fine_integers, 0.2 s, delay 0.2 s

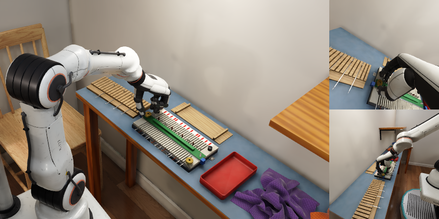R 516 185 66, -1 0 -100, 100 -4 -1, 31, tips 22 40 177, 34 93 178, 9 92 178, -14 58 94, -30 56 85. Base. Camera -182 -648 936, 53 57 -62, 77 -63 8
51600,18479,6565,-22618,-21697,14,3062,2159,4040,17668,3400,9252,17847,897,9212,17803,-1413,5757,9383,-3038,5552,8497,0,0,0

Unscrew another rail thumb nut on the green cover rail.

51677,18568,6581,-27653,-14874,113,3028,2170,4003,17683,3379,9295,17850,900,9205,17806,-1415,5756,9384,-3004,5558,8513,17,4,-1
